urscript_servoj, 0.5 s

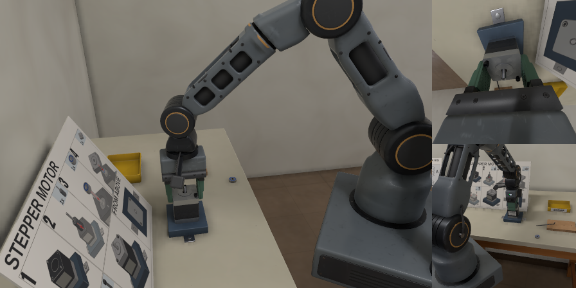R joints -21 30 104 0 46 -103, 482 163 86, 0 0 -100, 82 57 -1, 57. Torso joints 519. Base. Camera 138 733 560, 37 -80 -47, -91 -42 -1
servoj([-0.3688, 0.5291, 1.8225, -0.0023, 0.7959, -1.8043])
rq_move(101)
set_torso([0.519])
set_base([0.000, 0.000, 0.0000])

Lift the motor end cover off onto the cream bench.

servoj([-0.3693, 0.4894, 1.8118, -0.0025, 0.8460, -1.8037])
rq_move(128)
set_base([0.000, 0.000, 0.0002])
